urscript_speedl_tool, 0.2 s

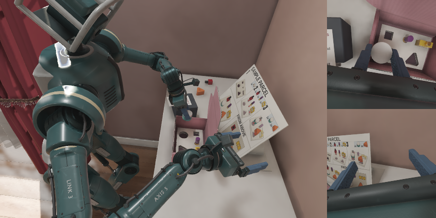R 275 496 416, 92 17 36, 37 0 -93, 110. L 138 643 736, 43 90 -2, -7 1 -100, 40. Base. Camera 764, 3 65 76, 100 -5 0

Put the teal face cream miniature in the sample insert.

speedl(in_tool([0.000, 0.000, 0.000, 0.00, 0.00, 0.00]), a=5) # right
rq_move(0) # right
speedl(in_tool([-0.058, 0.125, 0.067, -0.02, 0.00, 0.06]), a=5) # left
rq_move(182) # left
set_base([0.000, 0.000, 0.00])
